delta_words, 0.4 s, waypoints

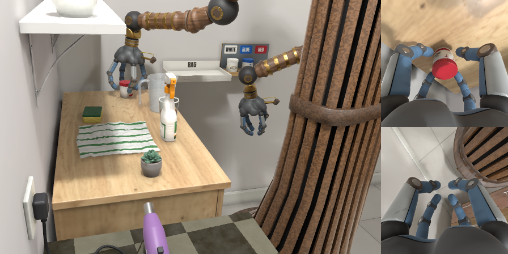R 346 630 1478, 27 95 13, -84 30 -46, 33, tips 0 -27 179, 26 0 179, 0 26 179, -26 0 179. L -261 448 1471, -13 99 -4, 46 3 -89, 80, tips 0 50 179, 49 0 179, 0 -50 178, -49 0 178. Base. Camera 1319, 2 39 92, 100 -6 0

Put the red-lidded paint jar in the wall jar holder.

R right 0 open 1t500499499i500500500m500500500r500500500 L right 1 away 2 tipnear 3 ccw 23 tipleft 11 open 1t500500500i500500500m500500500r501500500 B500500500
